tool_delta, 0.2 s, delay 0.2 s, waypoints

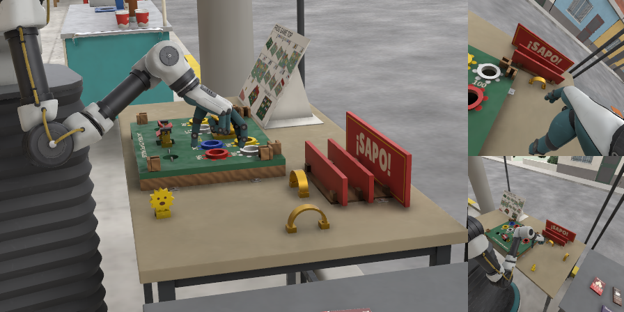R -57 466 1524, 0 100 0, 100 0 -8, 92, tips 15 -7 124, 24 100 126, 6 101 125, -10 40 66, -21 39 59. Base. Camera 600, -1 31 95, 100 4 0

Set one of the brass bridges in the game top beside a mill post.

R463543510500499531459t500525501i500481499m500480500r500500501l500501499 B500500500
